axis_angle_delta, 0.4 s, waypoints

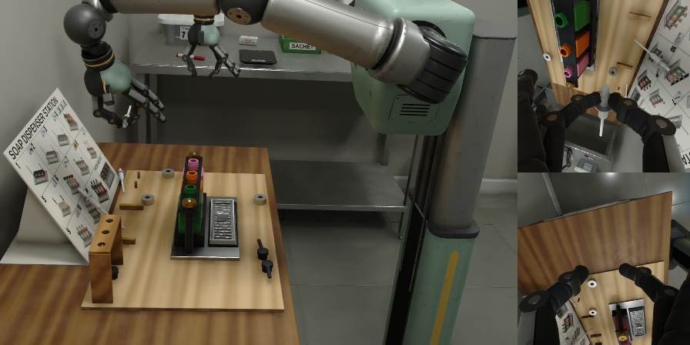R 494 -470 261, 0 0 -100, -99 14 0, 35, tips 0 -27 145, 23 101 130, 0 26 146, -23 102 129. L 648 49 301, -23 -31 -92, 96 5 -26, 5, tips 0 13 144, 23 -81 144, 0 -10 146, -23 -78 145. Base. Camera 455 1258 764, -8 -90 -43, -100 6 6

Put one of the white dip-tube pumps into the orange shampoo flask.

right position: 0.0 0.0 0.0; gripper: 3.6; thumb: 0.0 0.0 0.0; index: 0.0 0.1 -0.1; middle: 0.0 0.0 0.0; ring: 0.0 0.0 0.0
left position: -4.0 -1.3 -0.1; rotation: 0.14 0.65 0.75 38.9; gripper: 0.0; thumb: 0.0 -1.2 -0.5; index: 0.0 0.0 0.0; middle: 0.0 1.7 -0.9; ring: 0.0 0.0 0.0
base: 0.0 0.0 0.0
